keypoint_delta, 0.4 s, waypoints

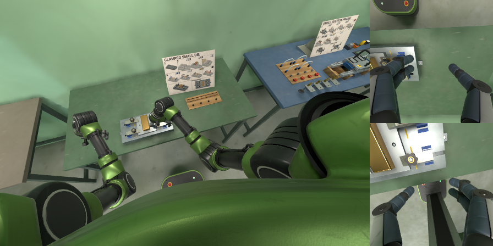R -148 794 362, 10 99 3, 97 -10 20, 69, tips 0 -44 146, 12 43 146, -12 43 147. L -519 765 266, 1 100 1, -99 1 -16, 70, tips 0 44 145, 12 -43 147, -12 -43 147. Base. Camera 957, 0 90 43, 100 0 0

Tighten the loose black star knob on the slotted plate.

R609482427478495506491506484t500500500i500500500m500500500 L493502485495499495502500504t500500500i500500500m500500500 B500500500
